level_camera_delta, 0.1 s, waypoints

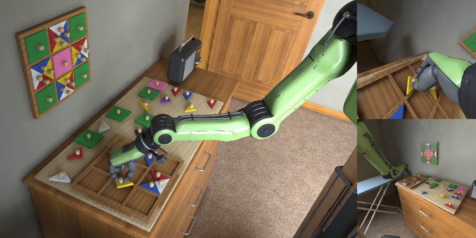R -93 742 634, -5 100 -1, -100 -6 -8, 3, tips 15 33 124, 16 59 126, 6 43 71, -10 40 64. Base. Camera 802, 7 61 79, 99 -11 0

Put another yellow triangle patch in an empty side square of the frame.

R501513501500500500497t500502499i501499499m500500501r500500500 B500500500
